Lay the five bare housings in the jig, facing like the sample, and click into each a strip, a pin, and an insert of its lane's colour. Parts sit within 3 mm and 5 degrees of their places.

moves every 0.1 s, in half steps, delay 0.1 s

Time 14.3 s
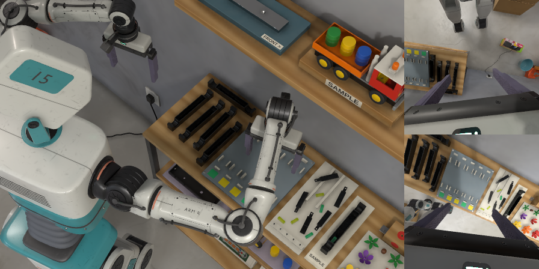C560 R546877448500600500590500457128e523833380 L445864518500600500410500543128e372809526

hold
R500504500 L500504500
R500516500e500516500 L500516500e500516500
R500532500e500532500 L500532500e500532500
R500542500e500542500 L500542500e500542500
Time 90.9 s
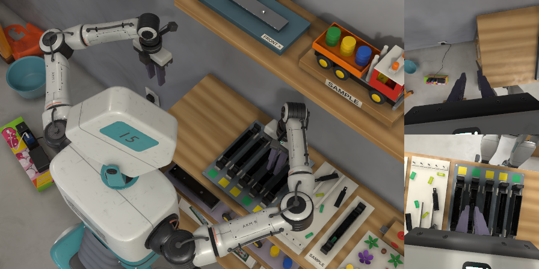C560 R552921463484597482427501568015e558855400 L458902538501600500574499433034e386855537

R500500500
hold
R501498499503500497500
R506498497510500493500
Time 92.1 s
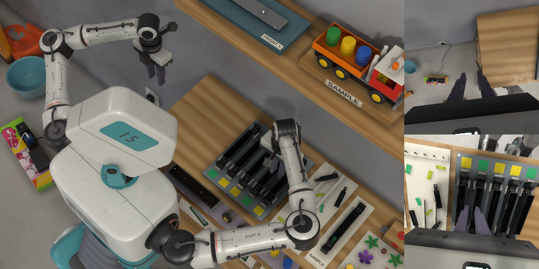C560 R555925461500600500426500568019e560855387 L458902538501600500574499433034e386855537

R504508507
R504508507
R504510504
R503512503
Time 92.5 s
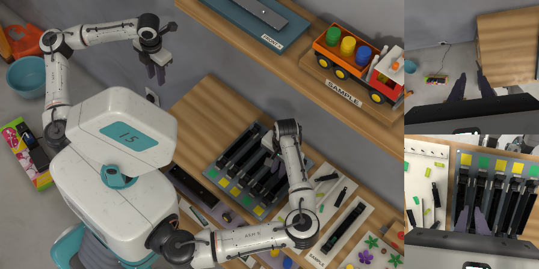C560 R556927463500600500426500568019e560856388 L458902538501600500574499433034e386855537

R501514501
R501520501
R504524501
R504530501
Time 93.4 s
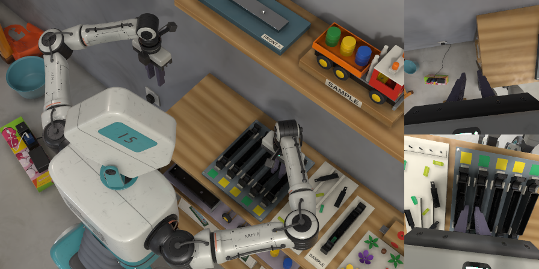C560 R556927463499600501426499567019e560857388 L458902537501600500574499433034e386855537

R504516501499502499504
R504498501
R504470504
R509444503501504496500e496468499
R539446493502520489500
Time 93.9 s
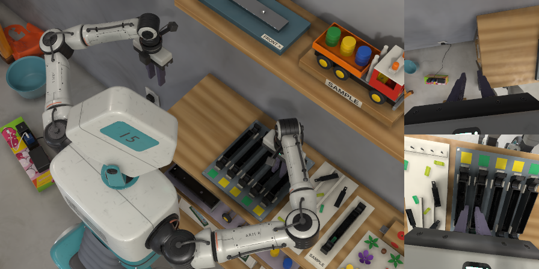C560 R557925463499600500427500568022e560856388 L458902538500600500574500433034e386855537

R575466485507538481500
R593484483509546478500
R597498484511548477500
R593512486512546478500
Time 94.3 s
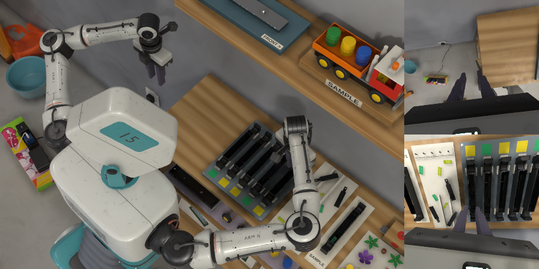C560 R571917461512599503446504584023e560851384 L458902538501600500574499433034e386855537

R583524485512542481500
R560534488511530486500e502510486
R537536493508518491500
R516522498504508496500
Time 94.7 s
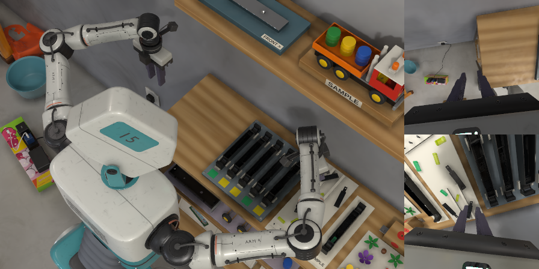C560 R588921458526596506474501597023e561854380 L458902538501600500574499433034e386855537

hold
R500500500
R500500500
hold
hold
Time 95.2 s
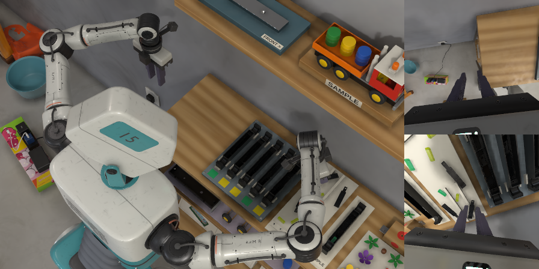C560 R591924458528596507478500597023e561855379 L458902538501600500574499433034e386855537

R501508501
R504514501
R504516501
R504514501500498500500
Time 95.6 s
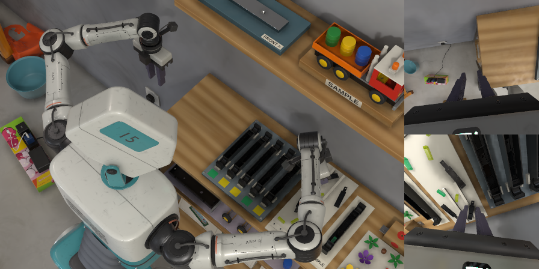C560 R591926458528596507478500597023e561855379 L458902538501600500574499433034e386855537

R503508500
hold
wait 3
R500500500500500500488
hold
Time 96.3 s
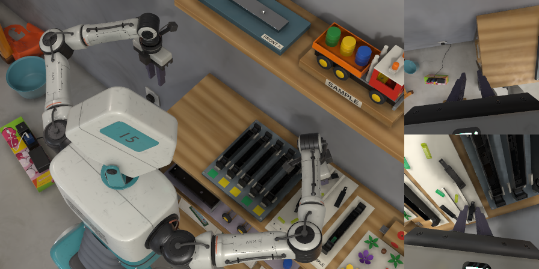C560 R592928458528596507477500597023e561856379 L458902538501600500574499433034e386855537

hold
hold
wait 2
R500494500500500500495
R500478500500500500504
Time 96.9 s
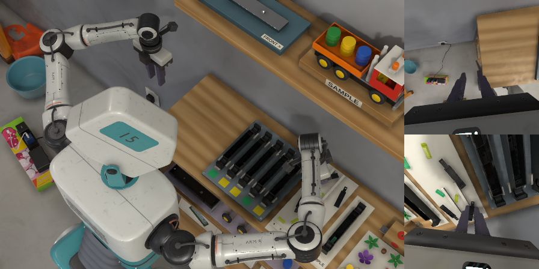C560 R592928458528596507477500597015e561856379 L458902538501600500574499433034e386855537

R500460500
R500446500
R479448508494494503500
R441460519485480508500
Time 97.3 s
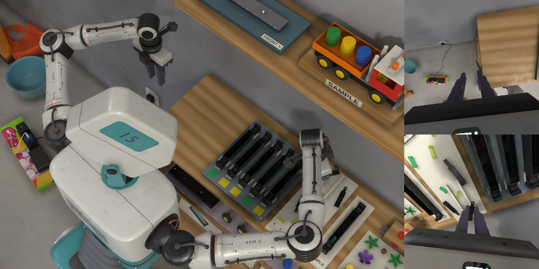C560 R592920458528596507477500597015e561854379 L458902538501600500574499433034e386855537

R413476528476468511500e490474557
R405490531475464515500e488478565
R405498528475464518500e486488567
R405500528477464519500e484494567
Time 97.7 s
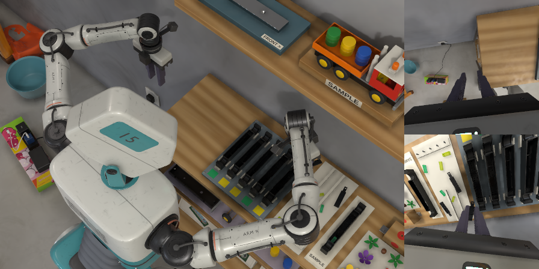C560 R575914463520598497456511589015e559849390 L458902538501600500574500433034e386855537

R403500530479466519500
R406502530481466520500
R419504525484470517500
R437504520489476514500
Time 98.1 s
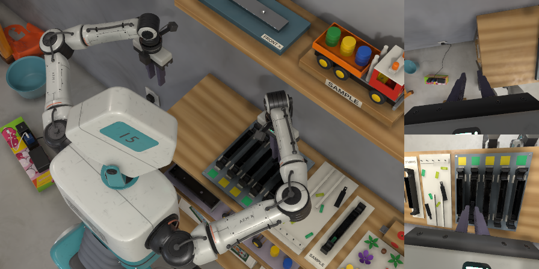C560 R554914469509598484432517571015e554848405 L458902538500600500574500433034e386855537

R458502513493486510500
R482502505496494504500
hold
hold
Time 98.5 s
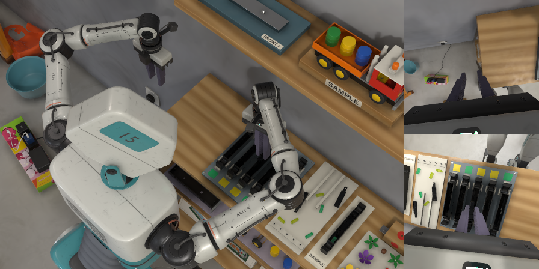C560 R544914472504598479423516561015e551850412 L458902538501600500574500433034e386855537

hold
hold
R501512499500502500500
R501524499e501504499
R501528499
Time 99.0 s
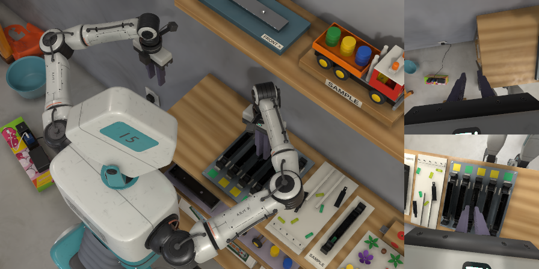C560 R544915472503598479423516562015e552850412 L458902538501600500574499433034e386855537

R501524499
R501518499
R501510499
R499506501
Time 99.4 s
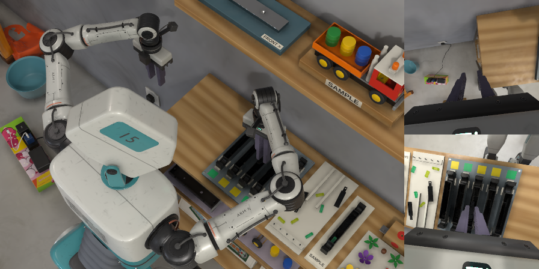C560 R544920472503598479423516562015e552852412 L458902538501600500574499433034e386855537

R496504504
R497502503504504504500
R500500500509506508500
R501500499510506510500
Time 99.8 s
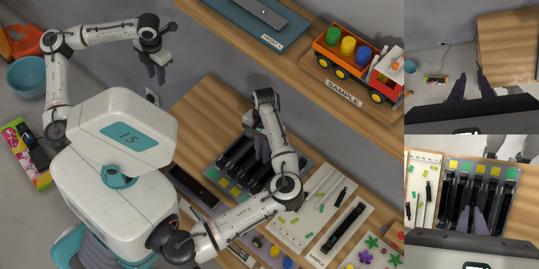C560 R544921472502598480424515563015e552853412 L458902538501600500574499433034e386855537

R500502500507506510500
R500502500507506510500
R500502497509506508500
R500500497506504505500
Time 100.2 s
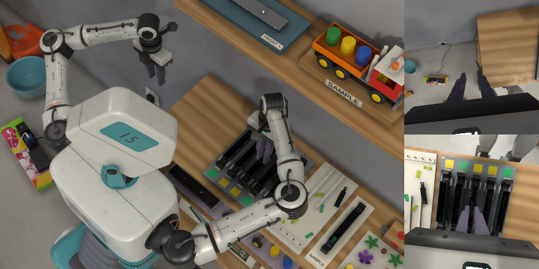C560 R544922472494599486426505567015e555854407 L458902538501600500574499433034e386855537

R500500500
hold
R500500500500500500500
R500500500500500500510
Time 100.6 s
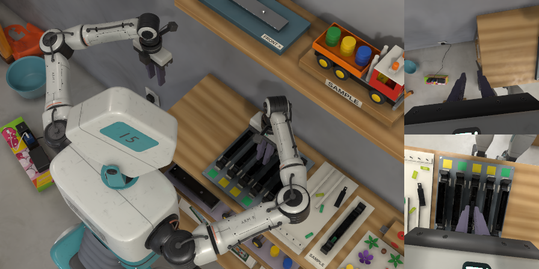C560 R544922472491599489427501568015e556855405 L458902538501600500574499433034e386855537

R500500500500500500504
hold
hold
hold
hold
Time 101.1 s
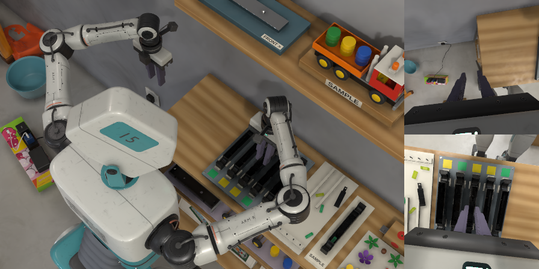C560 R544922472491599489427501568019e556855404 L458902538501600500574499433034e386855537

R501500499501500499500
R508500488512500490500
R515500481522498482500
R510504487517498488500
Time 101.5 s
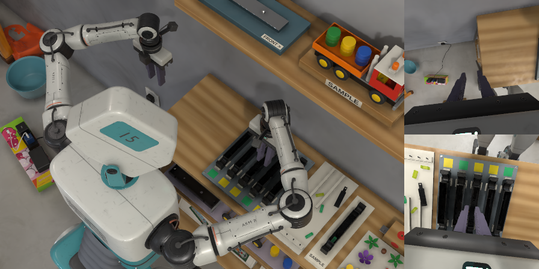C560 R545922470497600495427501568019e557855401 L458902538501600500574499433034e386855537

R503514497
R501520501
R501520501
R503514503e499496504
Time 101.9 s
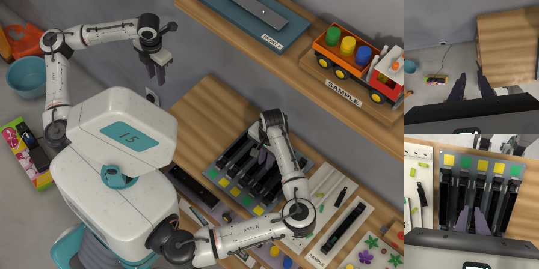C560 R546925470500600500426500568019e559856395 L458902538501600500574499433034e386855537

R506508505e499496504
R504506507
R506508505
R504508504
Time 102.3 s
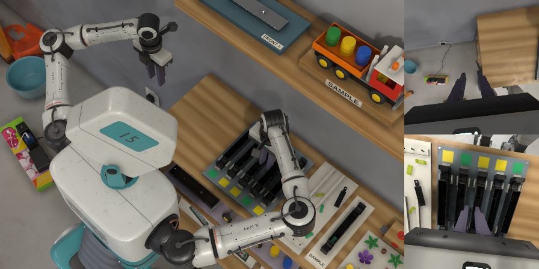C560 R547927471500600500426500568019e559856396 L458902538501600500574500433034e386855537

R501512501
R501516501
R501522501
R501528501
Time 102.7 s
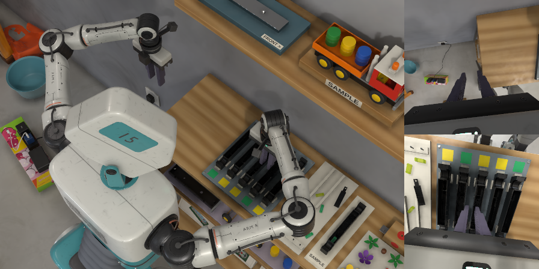C560 R547927471500600501426499568019e559856396 L458902538501600500574499433034e386855537

R503532503499500499500
hold
hold
R503508503
R503484503
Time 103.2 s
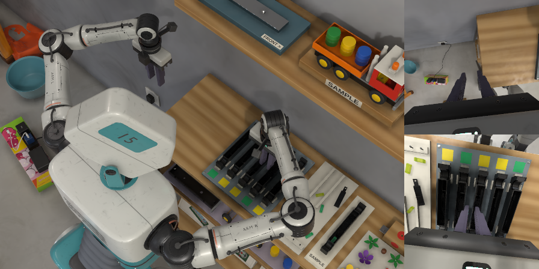C560 R547927471500600501426499567018e559857396 L458902537501600500574499432034e386855537

R503462503
R500450500
R500468500
hold
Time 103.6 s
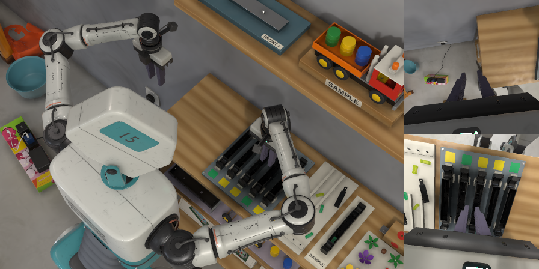C560 R548921471500600500426500568019e558854397 L458902538501600500574499433034e386855537

hold
hold
R511492486500520500540e502490483
R525484468500540500540e506488464
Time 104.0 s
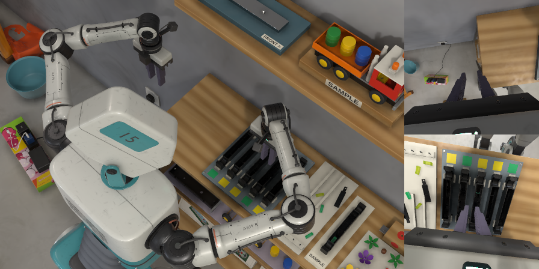C560 R548919471500600500428500569019e558854397 L458902538501600500574499433034e386855537

R533484457500552500540e507488455
R535492451500558500540
R537496449500560500537
R537500449499560501500
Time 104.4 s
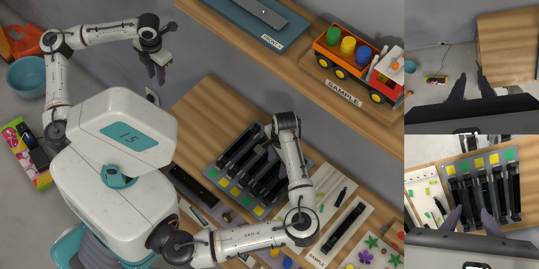C560 R555917461500600501462500592059e560851387 L458902538501600500574499433034e386855537

R537500449499560501500
R538500448500560500500
R538500448499562499500
R537504449499562499500e497498456
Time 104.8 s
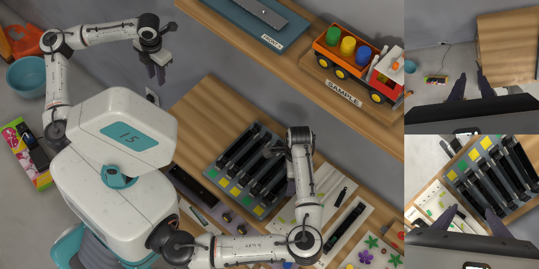C560 R564917450500600501508499600086e561853376 L458902538501600500574499433034e386855537

R538514451500560500500e496502455
R535524454500556500500e496510458
R522540471499534501500
R505548491
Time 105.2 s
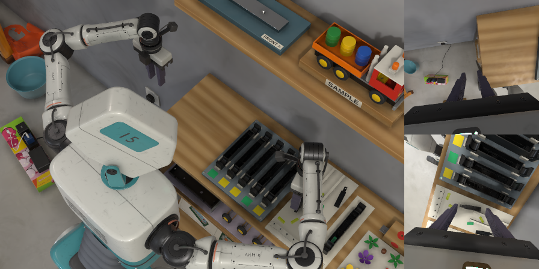C560 R572920439500600500550500587086e560854366 L458902538501600500574499433034e386855537

R500534500
hold
hold
hold
hold
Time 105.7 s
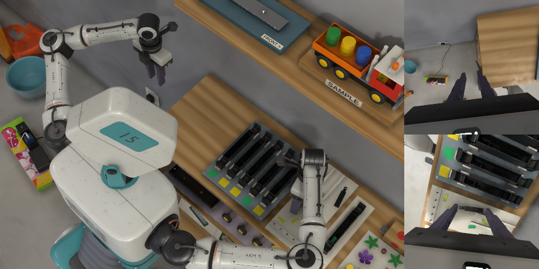C560 R572926439500600500550500586086e560856365 L458902538501600500574499433034e386855537

hold
R500500497
hold
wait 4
R500510500
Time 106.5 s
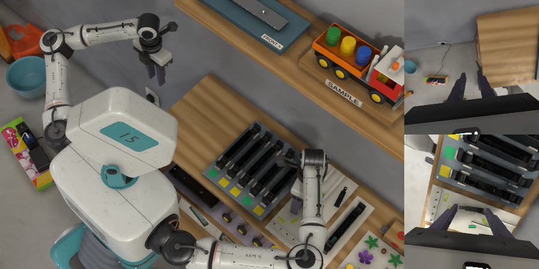C560 R572926439500600500550500586086e560856365 L458902538501600500574499433034e386855537

R500518500
R500520500
R500516500
hold
